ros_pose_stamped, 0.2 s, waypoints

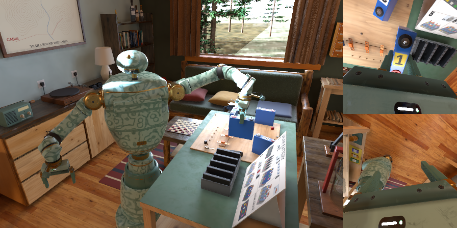R 374 -429 50, -9 -1 -100, 0 -100 1, 110. L 381 530 253, 0 1 -100, 75 -66 -1, 36. Base. Camera 1363 -123 802, -88 23 -41, 26 97 -2
right_pose: {position: {x: 0.3743, y: -0.4291, z: 0.0501}, orientation: {x: 0.999, y: 0.000, z: -0.046, w: 0.003}}
right_gripper: {position: 0.1100}
left_pose: {position: {x: 0.3813, y: 0.5297, z: 0.2532}, orientation: {x: -0.910, y: -0.415, z: 0.000, w: 0.005}}
left_gripper: {position: 0.0358}
base: {forward: 0.0000, left: 0.0000, turn_left: 0.000}

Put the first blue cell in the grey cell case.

right_pose: {position: {x: 0.3740, y: -0.4301, z: 0.0497}, orientation: {x: 0.999, y: 0.000, z: -0.038, w: 0.001}}
left_pose: {position: {x: 0.4241, y: 0.4325, z: 0.2252}, orientation: {x: -0.907, y: -0.422, z: -0.001, w: 0.000}}
left_gripper: {position: 0.0257}
base: {forward: 0.0004, left: -0.0001, turn_left: 0.000}
